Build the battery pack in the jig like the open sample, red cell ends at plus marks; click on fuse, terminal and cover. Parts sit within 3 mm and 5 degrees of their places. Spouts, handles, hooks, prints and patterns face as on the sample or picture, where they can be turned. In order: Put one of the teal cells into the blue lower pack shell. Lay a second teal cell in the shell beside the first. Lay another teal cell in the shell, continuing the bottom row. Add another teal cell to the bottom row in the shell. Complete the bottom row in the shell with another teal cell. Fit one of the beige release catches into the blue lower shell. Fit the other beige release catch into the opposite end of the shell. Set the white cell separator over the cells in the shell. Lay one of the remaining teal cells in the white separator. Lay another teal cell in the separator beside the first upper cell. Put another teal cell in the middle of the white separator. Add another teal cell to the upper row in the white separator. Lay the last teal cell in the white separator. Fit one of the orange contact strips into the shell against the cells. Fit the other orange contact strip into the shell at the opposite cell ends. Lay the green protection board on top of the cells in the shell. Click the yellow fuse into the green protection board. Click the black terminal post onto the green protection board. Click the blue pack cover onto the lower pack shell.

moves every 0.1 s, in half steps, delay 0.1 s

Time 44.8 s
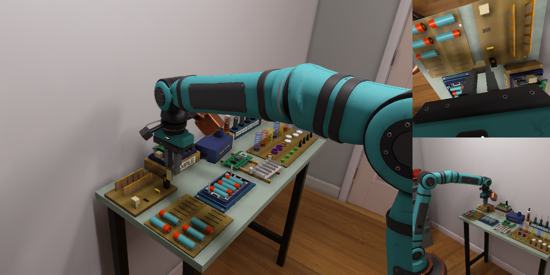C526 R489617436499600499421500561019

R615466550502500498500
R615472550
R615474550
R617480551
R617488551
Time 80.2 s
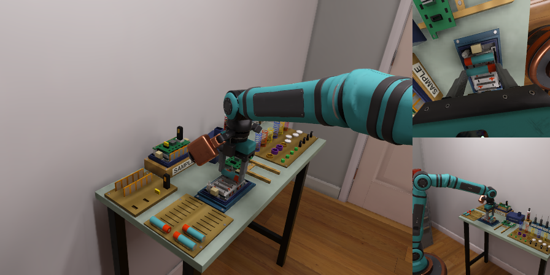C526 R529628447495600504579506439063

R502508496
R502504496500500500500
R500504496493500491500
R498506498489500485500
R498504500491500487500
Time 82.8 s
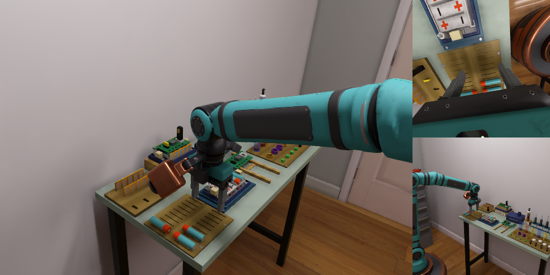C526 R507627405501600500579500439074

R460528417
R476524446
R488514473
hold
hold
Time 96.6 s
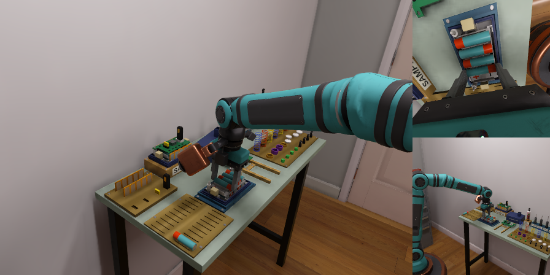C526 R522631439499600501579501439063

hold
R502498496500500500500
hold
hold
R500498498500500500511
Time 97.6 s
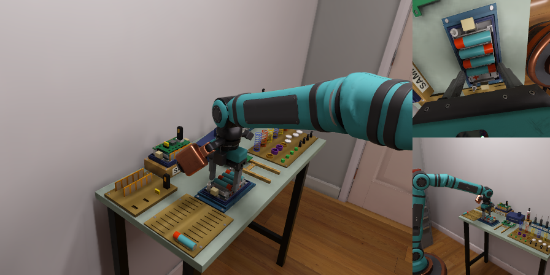C526 R522629439500600500579500439074

R478436450
R460448417
R448472394
R442498384
R441514379
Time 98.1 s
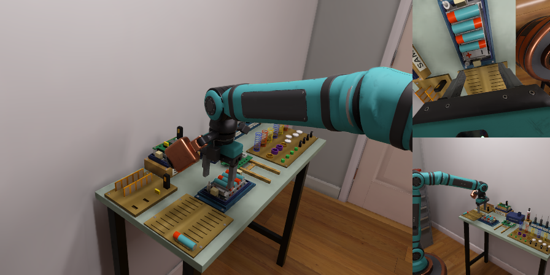C526 R514621423500600501579500439074

R441522379
R441526379
R443530380
R444534384
R453534400498500502500
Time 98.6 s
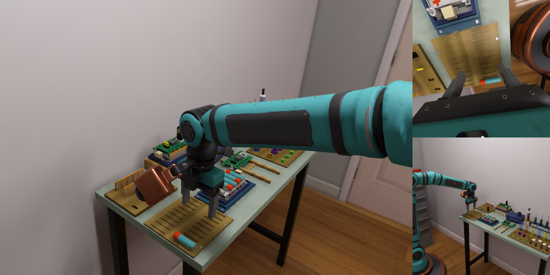C526 R502627397500600501579500439074

R463534423
R477526452
R490514475
hold
hold
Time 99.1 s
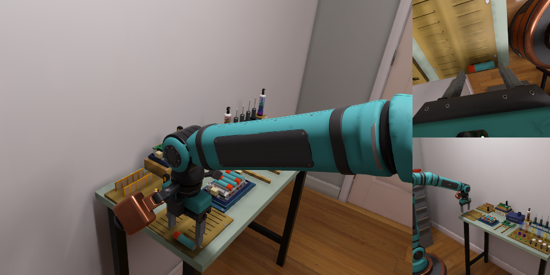C526 R496632387500600500579500439074

hold
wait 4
R502508500500502500500
R502518500
R502524500
R502522500
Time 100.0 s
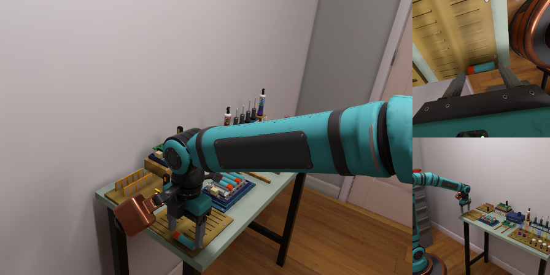C526 R496635387500600500579500438074

R502514498
hold
hold
hold
R500498500500500500486
hold
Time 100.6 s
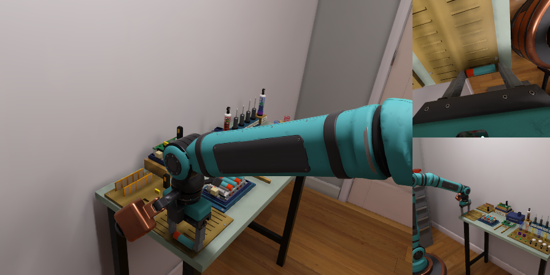C526 R497637387500600500579500438074

hold
hold
R502494498
R504480500
R505462508
R518446533
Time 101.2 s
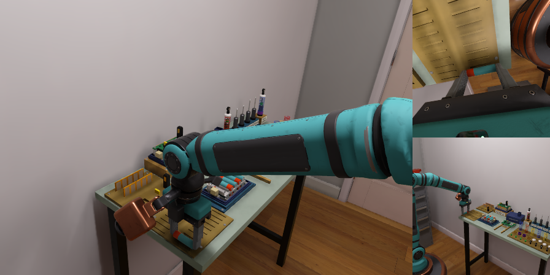C526 R497634387500600500579500438063

R530438560
R542436585
R547436598
R549438602
R551442604
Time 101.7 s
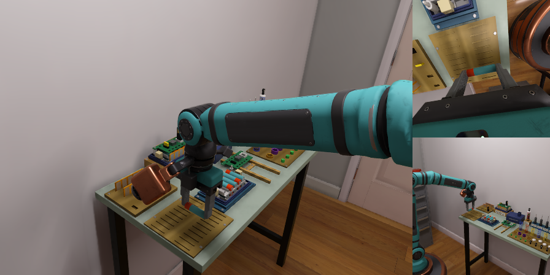C526 R505621404499600499579500438063

R551446604
R552452606
R552468610
R550490606
R540532583
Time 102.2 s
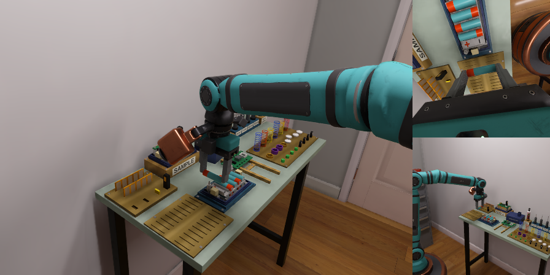C526 R516613428499600499579500438063

R526566554
R514580525
R505568508
R502540500
hold
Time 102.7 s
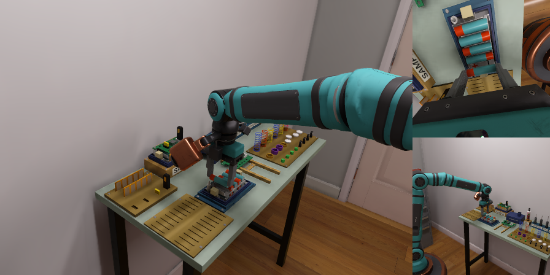C526 R519627435500600500579500438063

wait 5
R500498496
hold
hold
R500496498
hold
hold
R500502498506498506500
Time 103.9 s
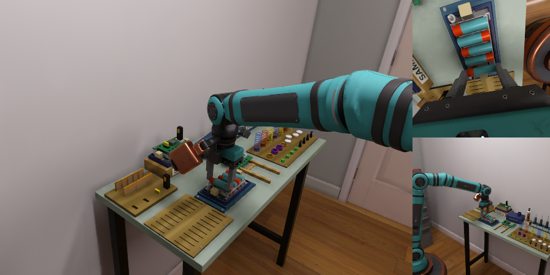C526 R519627435500600500579500438063

R500508498509498513500
R500510498511500515500
R502508498509500511500
R502506496
R502504496500500498500
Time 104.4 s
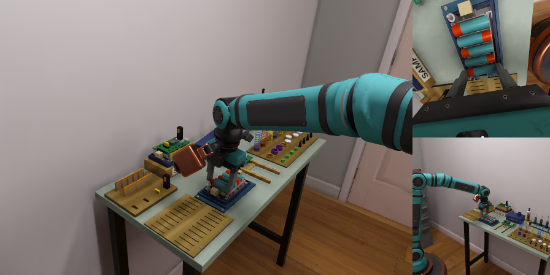C526 R519629435493600505579509439063

R500504496493500491500
R500506498489500485500
R498504500491500487500
hold
R500498498498500498500
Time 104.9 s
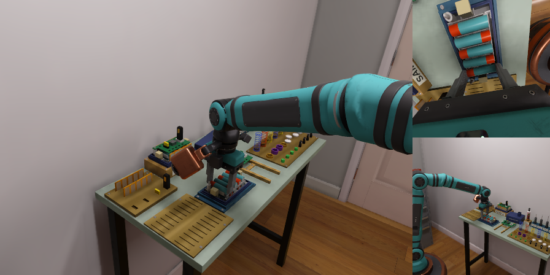C526 R519631435499600501579501439063

hold
hold
R500498498500500500511
hold
hold
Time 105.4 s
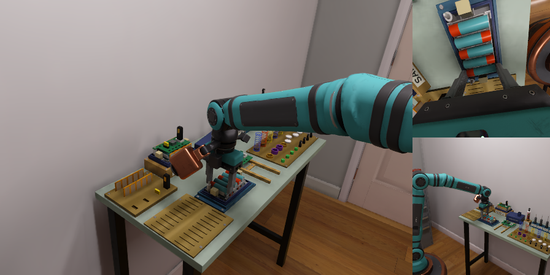C526 R519631435500600500579500439074

hold
R500494498
R500478498
R492462499
R458456501
R418464502
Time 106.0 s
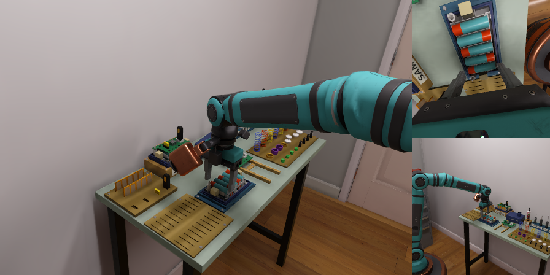C526 R517626435500600500579500439074

R383476504
R369486505
R367490504
R365494504
R367496504
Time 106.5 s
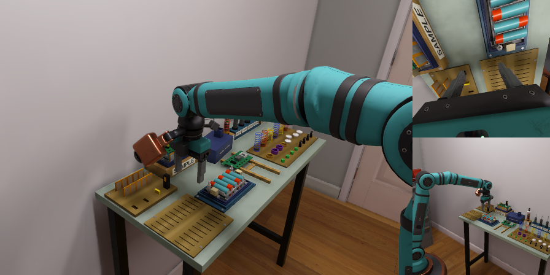C526 R490623436500600500579500439074

R367500506
R369504507
R375510505
R400518503
R430522501
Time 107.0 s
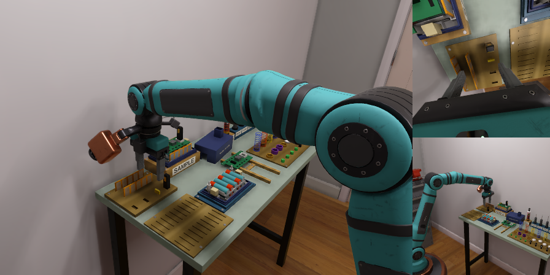C526 R463625438501600500579500439074

R464516499
R486508499
hold
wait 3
R502496500
R504496500
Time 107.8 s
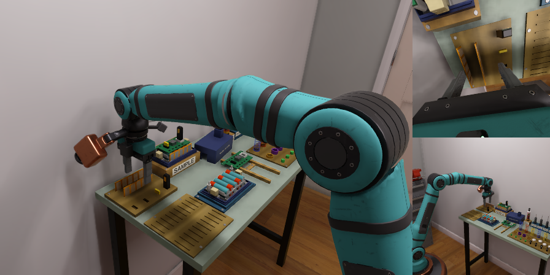C526 R458627438500600500579500439074

hold
hold
hold
R500500500500500500460
R500502500500500500460
R500504498500500500460
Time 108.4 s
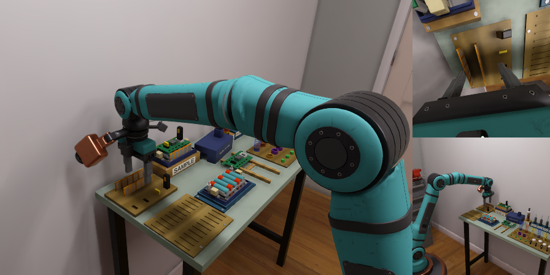C526 R458627438500600500579500439053

R502504498500500500462
R502508498
R502510498
R502514498
R502510498
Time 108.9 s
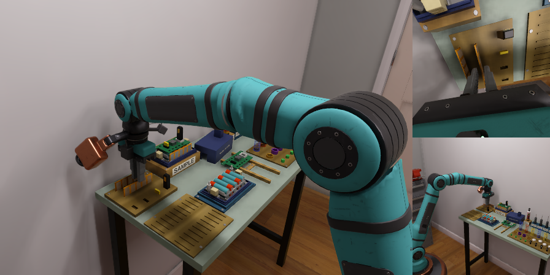C526 R458630438500600500579500439015

R502506500
hold
hold
hold
R500498498500500500485
hold
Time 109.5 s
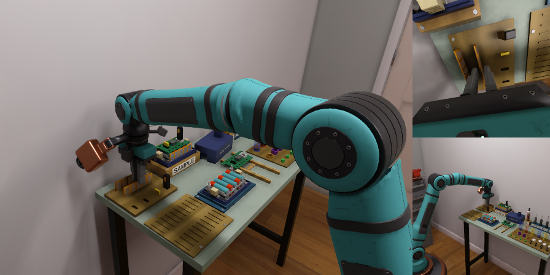C526 R458631438500600500579500439011

hold
hold
R502494498
R502480498
R506458498
R522432500
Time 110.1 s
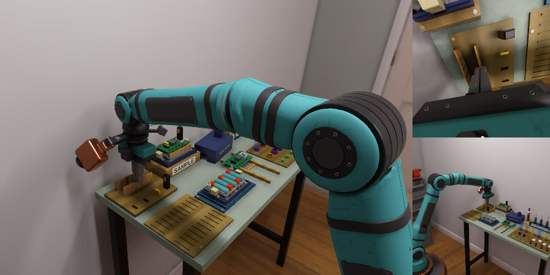C526 R458628438500600500579500439001

R546416499
R576418500
R602432499
R618454499
R626472499500500500500
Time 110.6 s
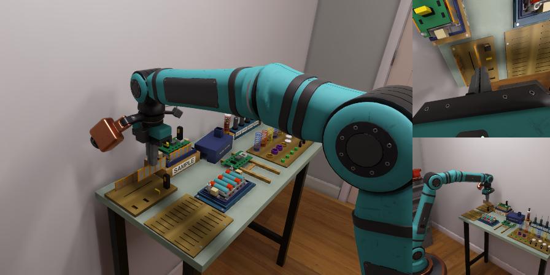C526 R474614438500600500579500439001

R629486497
R631496497
R633500498
R630504499
R630506499
